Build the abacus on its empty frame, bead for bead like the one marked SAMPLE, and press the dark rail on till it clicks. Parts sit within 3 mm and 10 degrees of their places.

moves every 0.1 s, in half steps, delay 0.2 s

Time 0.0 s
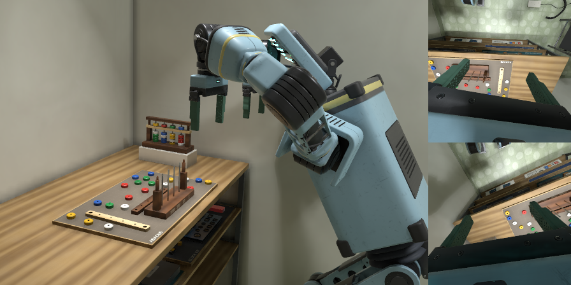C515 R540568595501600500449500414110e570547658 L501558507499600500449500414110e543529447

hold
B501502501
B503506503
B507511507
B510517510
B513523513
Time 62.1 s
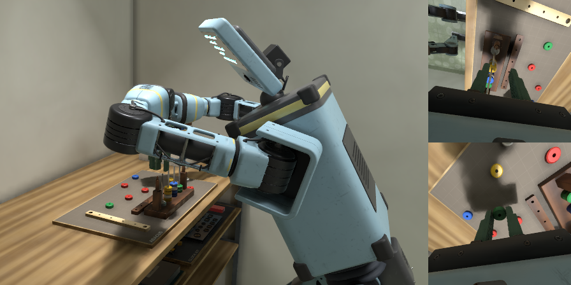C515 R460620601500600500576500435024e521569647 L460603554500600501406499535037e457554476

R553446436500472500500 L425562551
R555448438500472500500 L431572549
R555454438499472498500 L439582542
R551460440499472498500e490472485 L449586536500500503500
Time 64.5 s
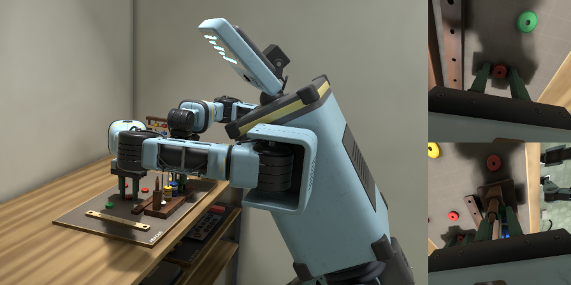C515 R480628577501600499594499465024e518573644 L438638570499600500406499535037e458573496

hold
hold
R500500500500500500514 L500500500500500500462
R499500498500500500513
hold
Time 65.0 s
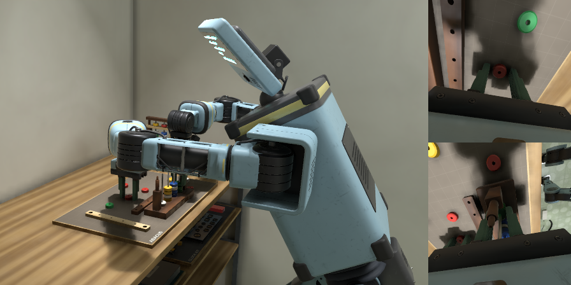C515 R480628577501600499594499465025e518573645 L438638570499600500406499535031e458573496

R500500500
R501480502 L502486499
R501442502 L506462495
R501412504 L515440490
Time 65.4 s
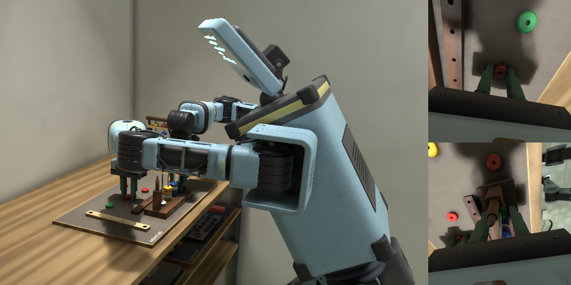C515 R480626577501600499594499465037e518572644 L438637570499600500406499535025e458573495

R503398513 L528432481
R504412539 L538434473
R507444570e541468541 L544436468e496456461
R509488590 L546440468499500498500
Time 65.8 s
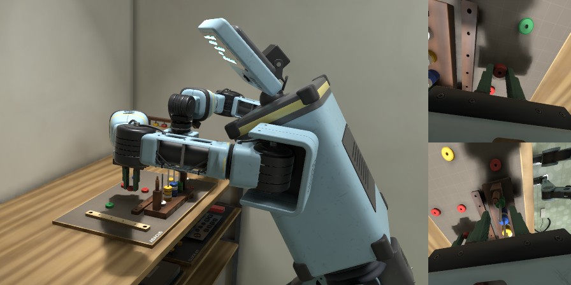C515 R480607581500600499594499465037e520563646 L443623566499600501406498535025e457566489

R508528593 L549442466
R507558589 L553446463
R506574581 L554450462
R506580574 L555454463
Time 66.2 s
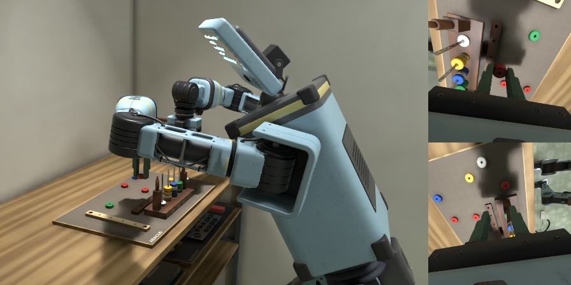C515 R482609598501600499594499465037e533566658 L452612560499600501406498535025e457558481

R506584569 L554460462
R503578556e537530521 L547472465e504478471
R503568540e524522513 L538490473e502484477
R501546523 L525500484
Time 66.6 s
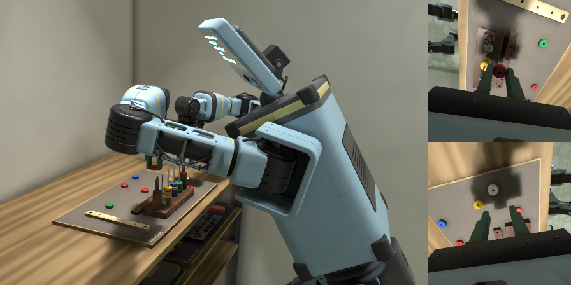C515 R484626613501600499594499465037e542574664 L464603551498600501406498535025e457553474

L512502492
hold
R500500500
hold
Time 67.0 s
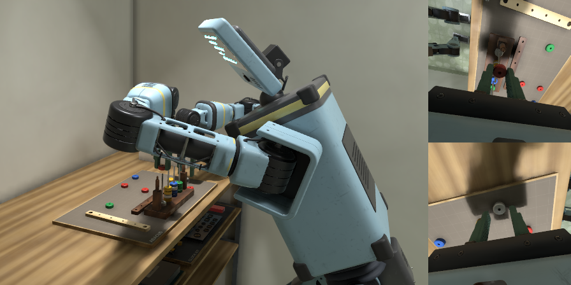C515 R484634618501600499594499465037e544577665 L468602548499600500406499535025e457552472

R500508500 L498504501
R500518500 L498510501
R500526500 L500518500
R499524498 L500526500
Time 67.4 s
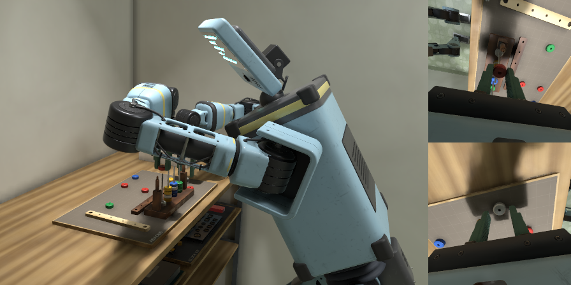C515 R484637618501600499594499465037e544577665 L468604548499600500406499535025e457553472

R499516498 L500540500
R500508500 L500562500
L498578501
L497582500e494536500
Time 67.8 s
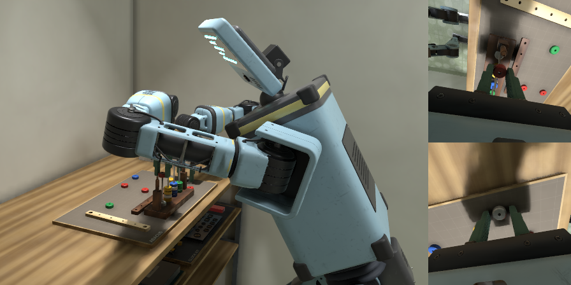C515 R484640617501600499594499465037e544579665 L468612549499600500406499535025e456558472

L497566500
L498540501
L498518501
hold
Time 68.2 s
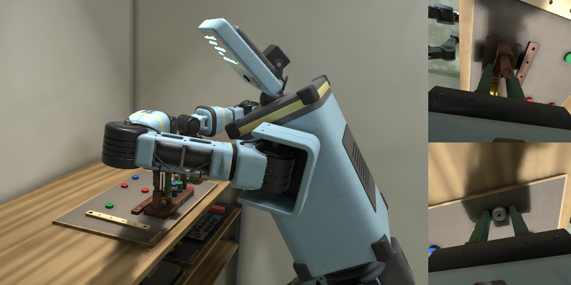C515 R484640617501600499594499465037e544579665 L468626549499600500406499535025e455564473

hold
hold
R500500500500500500462 L497500500500500500515
hold
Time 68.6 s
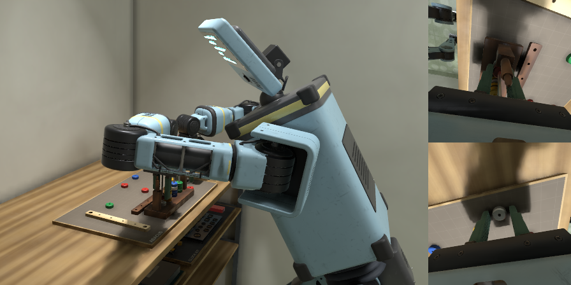C515 R484640617501600499594499465036e544579665 L468627549499600500406499535025e455565473

L500500500
hold
R500492500 L500478500
R500476500 L500442500
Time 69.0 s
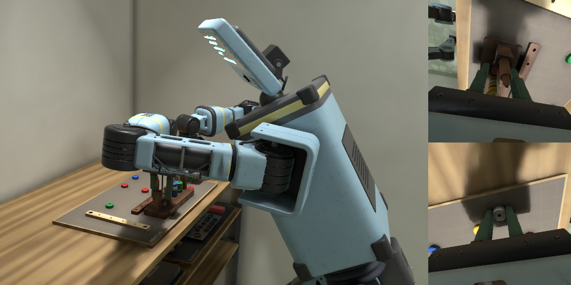C515 R484640617501600499594499465024e544579665 L468627549499600500406499535040e455565473

R499462496 L499422498500492500500
R499456490 L497428497500478500500
R498452483 L493440495500468500500e506464492
R497450479 L488448492500464500500e508462491
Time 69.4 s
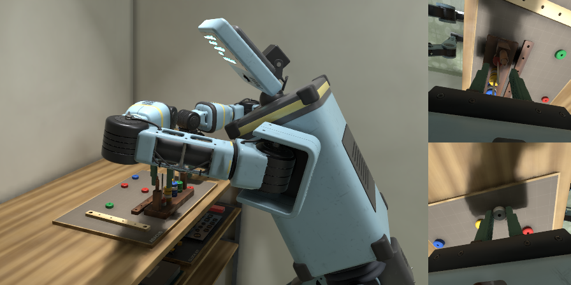C515 R484631616500600499594499465024e544577665 L467612548499600501403499525040e456558472

R499452474 L481454487500462500500
R499454472 L475462480500462500500
R497454469e480474488 L468476475500462500500
R497458466e477470485 L461494473500462500500
